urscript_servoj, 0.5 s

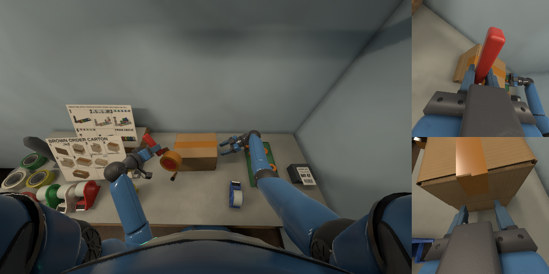R joints 7 32 47 51 -90 -103, 603 -108 130, -2 79 -61, 100 2 0, 60. L joints 26 -10 132 42 -78 2, 493 257 311, 79 -33 -51, 3 -81 58, 26. Torso joints 845. Base. Head 0 52. Camera 106 0 904, 61 0 -79, 0 -100 0
servoj([0.1291, 0.5654, 0.8192, 0.8973, -1.5733, -1.8053]) # right
rq_move(92) # right
servoj([0.4577, -0.1727, 2.3099, 0.7250, -1.3644, 0.0356]) # left
rq_move(183) # left
set_torso([0.845])
set_base([0.000, 0.000, 0.0000])
set_head([0.0005, 0.9092])

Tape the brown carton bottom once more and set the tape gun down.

servoj([0.1284, 0.5633, 0.8232, 0.8966, -1.5735, -1.8033]) # right
servoj([0.2040, -0.3756, 2.2881, 0.7265, -1.1635, 0.1525]) # left
rq_move(255) # left
